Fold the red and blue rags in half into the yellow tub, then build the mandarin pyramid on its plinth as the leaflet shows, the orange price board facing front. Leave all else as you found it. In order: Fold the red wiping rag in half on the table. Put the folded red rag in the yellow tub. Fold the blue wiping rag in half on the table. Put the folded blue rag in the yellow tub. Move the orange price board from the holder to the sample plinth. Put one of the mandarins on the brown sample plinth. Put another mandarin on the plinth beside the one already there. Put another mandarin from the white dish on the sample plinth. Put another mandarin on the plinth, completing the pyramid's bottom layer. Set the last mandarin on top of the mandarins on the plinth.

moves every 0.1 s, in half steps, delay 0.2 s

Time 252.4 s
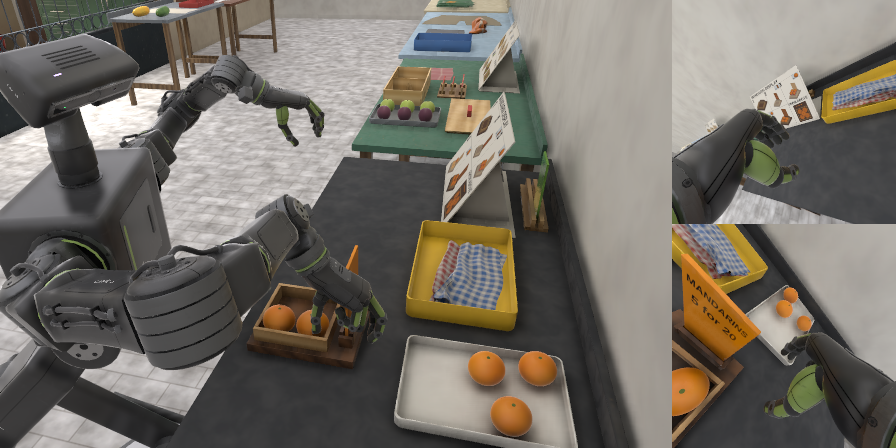C530 R502646409491599490599507489077t515501624i523593625m507593626r490540566l479539560e463578343 L478605532530595507408531478042t515482625i521425625m504425625r488425621l472422609e393603571

R607506501501530494500
R607508501501530494500
R604508501501530494500
R602506502501530494500
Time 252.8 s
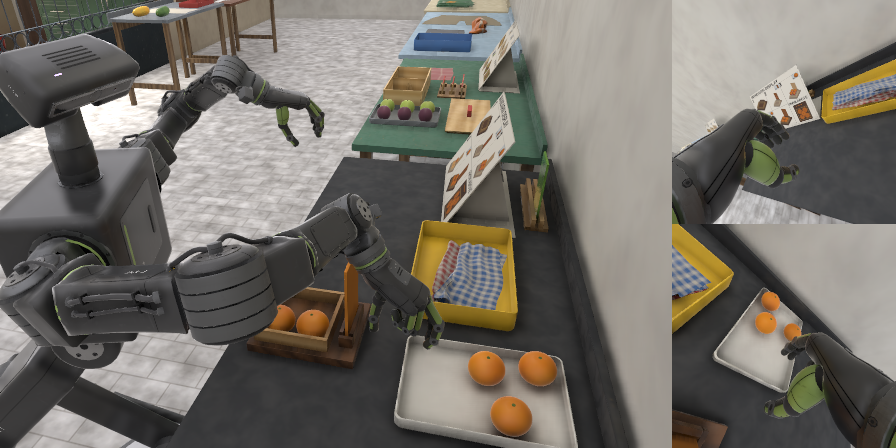C530 R526648409492599491594504466077t515501624i523593625m507593626r490540566l479539560e471582355 L479606532530595507408531478042t515482625i521425625m504425625r488425621l472422609e393603571

R597506502499528493500
R589506502499524493500
R571504502501520494500
R551502502499516496500
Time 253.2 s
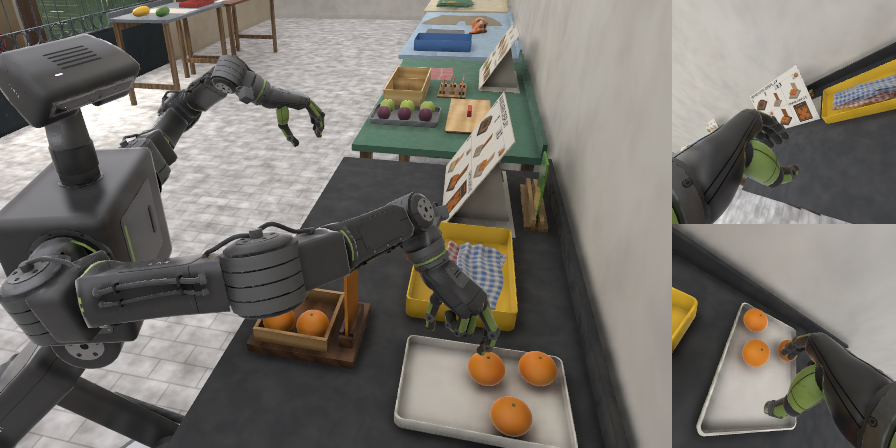C530 R549651409493599492584502445077t515501624i523593625m507593626r490540566l479539560e477589372 L479606532530595507408531478042t515482625i521425625m504425625r488425621l472422609e393603571

R530500502
R511498501500502497500
L497496497
hold
